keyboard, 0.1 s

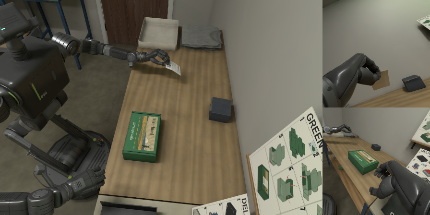R -238 843 321, 4 88 48, 88 -26 40, 40, tips 15 19 124, 21 74 125, 4 75 125, -13 75 122, -27 77 109. L 66 833 991, 86 34 -39, -37 93 -2, 0, tips 15 -40 124, 20 -51 125, 4 -52 125, -12 -52 121, -28 -49 109. Base. Camera 1822, 3 78 62, 100 -4 0

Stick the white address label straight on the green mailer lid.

R> a1 s1 L> a1 r1 s1 B -4 -15 3.2
